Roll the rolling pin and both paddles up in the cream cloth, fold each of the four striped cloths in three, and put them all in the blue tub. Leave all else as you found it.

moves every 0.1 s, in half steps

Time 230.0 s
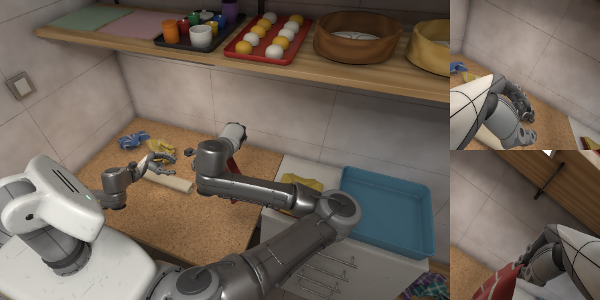C545 R500657418519588544536452580000t517540635i526550634m504548634r489547560e559653342 L437700436587548512514500401044t514479634i525419635m507419635r489457571e311693395

R502498496500484500500t502520493 L503504498502504495500t500499500i500501500m500501500
R502498495500476500500t502519493 L505506497502504495500t500498500i500501500m500501500
R502498495500470500500t502519493e532496443 L507508496501504493500t500501500
R502498496500468500500t502520493 L510510497502506492500
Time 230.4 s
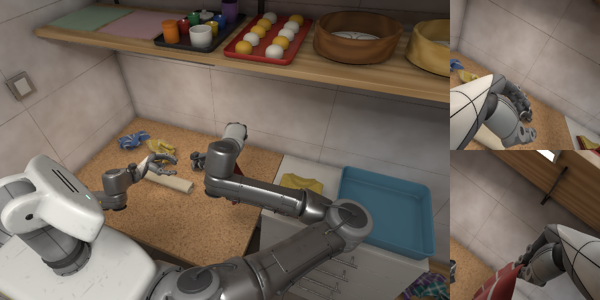C545 R500657418512588546523453585000t517540635i526550634m504548634r489547560e564653334 L438701436589544510511500401039t514476634i525421635m507421635r489457571e311695392

R502498496500466500500t502520493 L512510498502506492500
R502498496501466502500t502520493 L514512497501506490500
R502498496501468502500t502519493 L516512496500508491500
R502498496503470501500t502519493 L518510495500508491500
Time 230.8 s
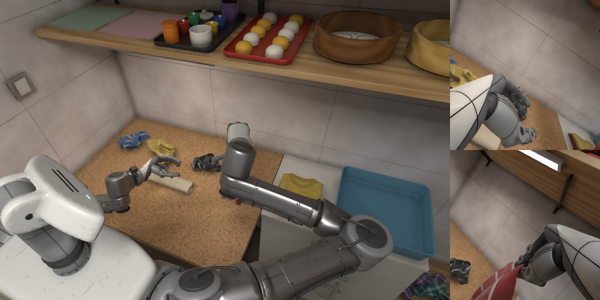C545 R500657418502588547503453588000t517540635i526550634m504548634r489547560e569652323 L441704436592539506506500400039t514477634i525421635m507421635r489457571e312699389

R503498498503474501500t502520493 L519508494502506492500
R503496498501476502500t502520493 L521510493502506492500
R501498497498478501500t502520493 L521510493500506491500e516520496
R501498497500480500500t502519493 L522510494500506491500
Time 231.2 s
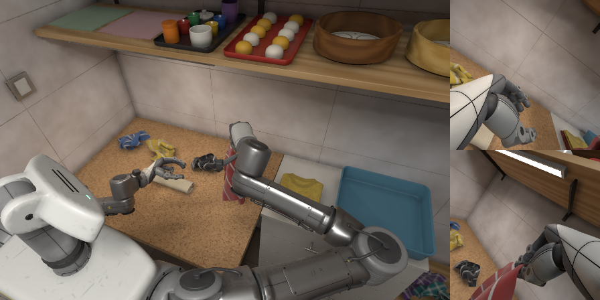C545 R500657418493588547487453587000t517540635i526550634m504548634r489547560e571650315 L445706434594533501501500400039t514477634i525421635m507421635r489457571e315704387

R500498500500484500500t502519493 L524508493501506493500
R500498500501486502500t502519493 L526508492501506493500
R501498497501488502500t502520493 L526508492501508493500
R500498496500492500500t502519493 L526508492500508491500
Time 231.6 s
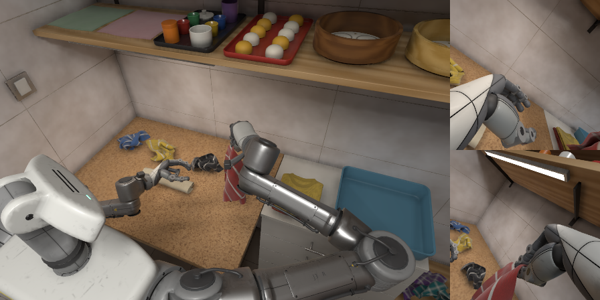C545 R500657418488588546478452585000t517540635i526550634m504548634r489547560e572648312 L451708433596528497497501400039t514477634i525421635m507421635r489457571e319709385

R498498497500496500500t502519493 L526508492500506491500
Rt502519493 L527508491499506494500
R499500498t502519493 L532508491499506494500
Rt502519493 L535506489501506493500
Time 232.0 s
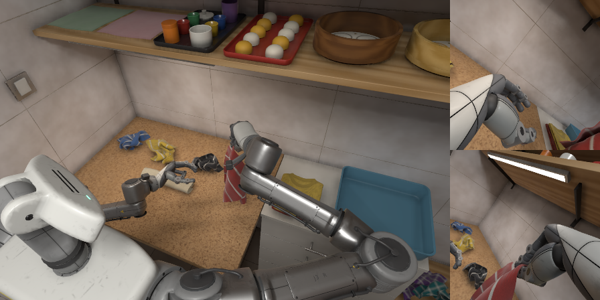C545 R500657418487588546477452585000t517540635i526550634m504548634r489547560e572648311 L456709432597523493492500400039t514477634i525421635m507421635r489457571e325714384

Rt502519493 L539508487501506493500e536522498
Rt502519493 L540506486499508494500
Rt502519493 L540506486499508494500
Rt502519493 L539504487499506494500
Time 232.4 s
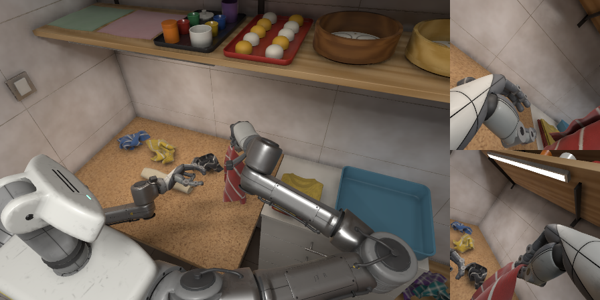C545 R500657418487588546477452585000t517540635i526550634m504548634r489547560e572648311 L465711429597518488487500401039t514477634i525421635m507421635r489457571e332718383

Rt502519493 L535502489500504496500
Rt502519493 L527502491501504497500
Rt502519493 L518502492501502497500
Rt502519493
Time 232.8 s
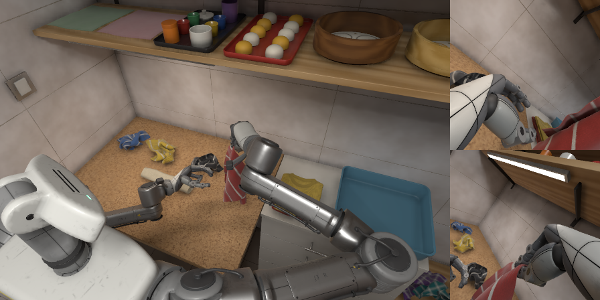C545 R500657418487588546477452585000t517540635i526550634m504548634r489547560e572648311 L472712427598515484484501401039t514477634i525421635m507421635r489457571e338721382

Rt502519493
Rt502519493
Rt502519493
Rt502519493
Rt502519493
R497498499t502519493 L497498499
Rt502519493 L496498500
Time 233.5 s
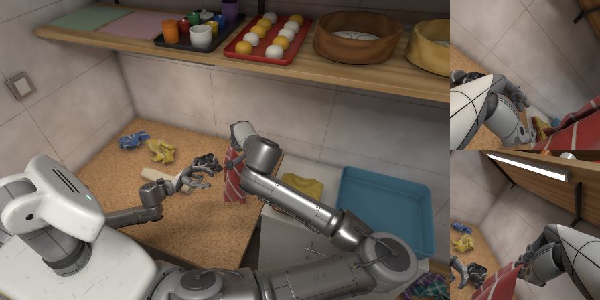C545 R500657418487588546477452585000t517540635i526550634m504548634r489547560e572648311 L472712427598515485484501401039t514477634i525421635m507421635r489457571e339722382

Rt502519493
Rt502519493
Rt502519493
Rt502519493
Rt502519493
Rt502519493
R497498499t502519493
Rt502519493
Rt502519493
Rt502519493
Rt502519493
Rt502519493
Rt502519493 L499498498t500499500i500501500m500501500
Rt502519493 L503498498500502500500t501496500i500504500m500504500
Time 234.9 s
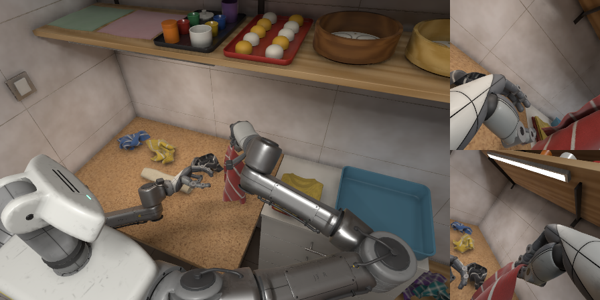C545 R500657418487588546477452585000t517540635i526550634m504548634r489547560e572648311 L472712427598515484484501401038t514476634i525422635m507422635r489457571e338722382

Rt502519493 L507498496499502498500i500502500m500501500
Rt502519493 L512498493499504498500t500499500
Rt502519493 L516498491499504498500i500501500m500499500
Rt502519493 L518498492499504498500t500494499i500504500m500503500r500500499
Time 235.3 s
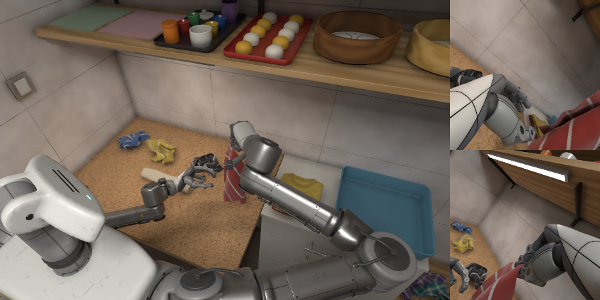C545 R500657418487588546477452585000t517540635i526550634m504548634r489547560e572648311 L474711426597514482482500402035t514474634i525424635m507423635r489457571e340722383

Rt502519493 L520498491499504498500t500499500i500501500m500501500r500500501
Rt502519493 L522496490501504497500t500499500i500501500
Rt502519493 L524496489t500502500i500499500m500501500r500500501
Rt502519493 L524498489499502498500e523504508
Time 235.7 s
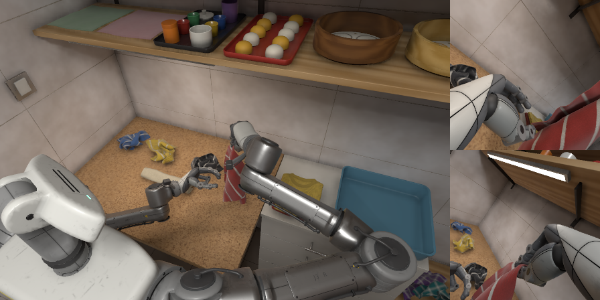C545 R500657418487588546477452585000t517540635i526550634m504548634r489547560e572648311 L480711424597512480479500402031t515472634i525426635m507425635r489457572e344723383

Rt502519493 L524498489t500501500
Rt502519493 L521498493
Rt502519493 L521496493
Rt502519493 L522498490
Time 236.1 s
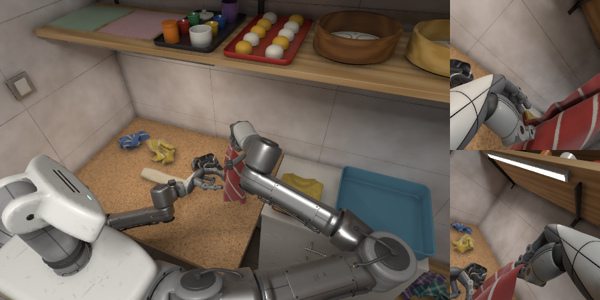C545 R500657418487588546477452585000t517540635i526550634m504548634r489547560e572648311 L485711423597512479479500402031t515473634i525426635m507426635r489457572e349724384

Rt502519493 L524498489
Rt502519493 L520498491
Rt502519493 L518498492
Rt502519493 L513498495
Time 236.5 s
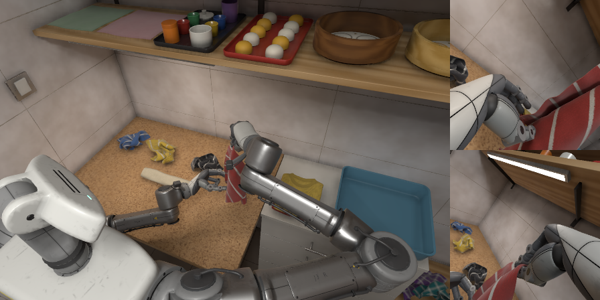C545 R500657418487588546477452585000t517540635i526550634m504548634r489547560e572648311 L489711421597512479479500402031t515473634i525426635m507426635r489457572e354725384

Rt502519493 L510498494
Rt502519493
Rt502519493
Rt502519493
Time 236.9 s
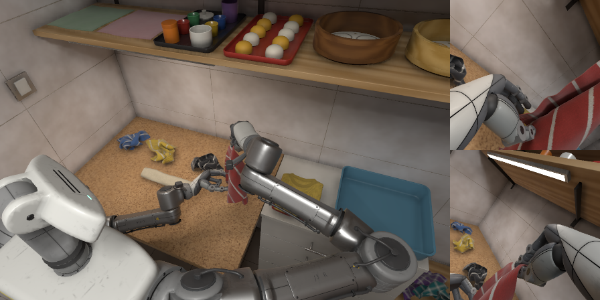C545 R500657418487588546477452585000t517540635i526550634m504548634r489547560e572648311 L491711421597512479479500402031t515473634i525426635m507426635r489457572e355726383

Rt502519493
Rt502519493
Rt502519493
Rt502519493
Rt502519493
